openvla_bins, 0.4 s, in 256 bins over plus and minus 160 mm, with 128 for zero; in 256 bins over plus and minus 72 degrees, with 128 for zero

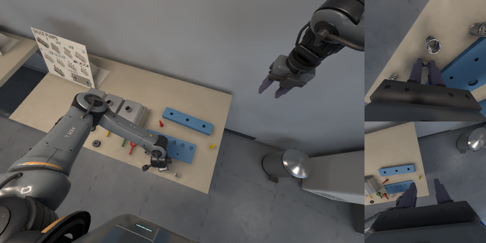R 304 -106 479, 0 36 93, 94 32 -12, 46. L -102 248 818, 0 37 93, -19 -91 36, 20. Base. Head 19 69. Camera 867, 0 -36 -93

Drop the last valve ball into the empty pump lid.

128 128 128 128 128 128 123 126 122 118 128 128 128 23 128 128 128 128 128
